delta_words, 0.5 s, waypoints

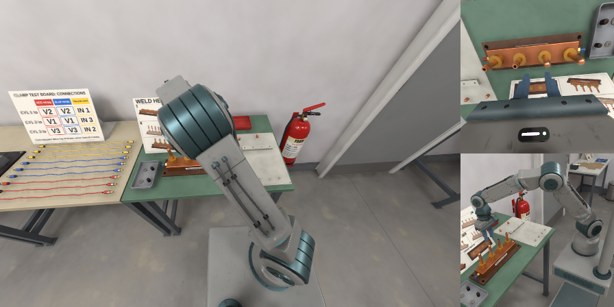R -192 499 504, 0 100 0, -100 0 -7, 30. Base. Head -2 50. Camera 678, 0 76 65, 100 0 0

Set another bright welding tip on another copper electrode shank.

R right 149 down 36 away 112 B500500500 E501500
